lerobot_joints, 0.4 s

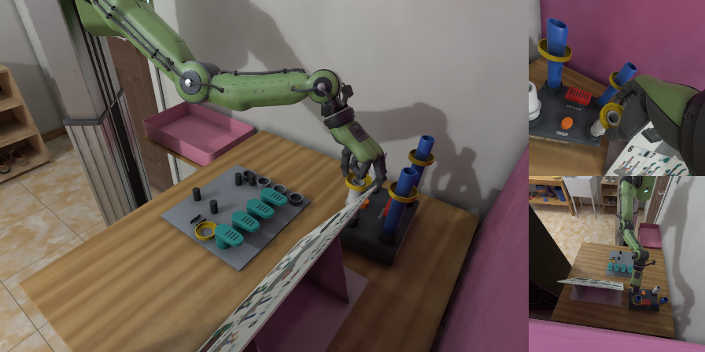R joints 45 29 53 -67 35, 658 -496 200, 5 -1 -100, 65 -76 4, 52, tips 15 11 124, 24 77 125, 7 78 125, -10 43 56. Torso joints 812. Base. Camera 418 -1075 662, 3 79 -61, 100 -4 0
{"j1.pos": 44.7, "j2.pos": 28.5, "j3.pos": 53.0, "j4.pos": -66.8, "j5.pos": 35.1, "grip.pos": 54, "thumb_x.pos": 15.0, "thumb_y.pos": 11.0, "thumb_z.pos": 124.1, "index_x.pos": 24.2, "index_y.pos": 77.5, "index_z.pos": 125.3, "middle_x.pos": 6.6, "middle_y.pos": 77.8, "middle_z.pos": 125.0, "ring_x.pos": -10.0, "ring_y.pos": 42.8, "ring_z.pos": 55.9, "t1.pos": 812.3, "forward.pos": 0.0, "left.pos": 0.0, "turn_left.pos": 0.0}

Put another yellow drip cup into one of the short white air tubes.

{"j1.pos": 44.4, "j2.pos": 28.2, "j3.pos": 50.8, "j4.pos": -64.1, "j5.pos": 34.9, "grip.pos": 38, "thumb_x.pos": 16.1, "thumb_y.pos": 25.2, "thumb_z.pos": 122.6, "index_x.pos": 23.6, "index_y.pos": 70.6, "index_z.pos": 124.6, "middle_x.pos": 6.4, "middle_y.pos": 70.6, "middle_z.pos": 123.4, "ring_x.pos": -9.9, "ring_y.pos": 42.0, "ring_z.pos": 56.4, "t1.pos": 812.3, "forward.pos": -0.1, "left.pos": 0.0, "turn_left.pos": 0.0}
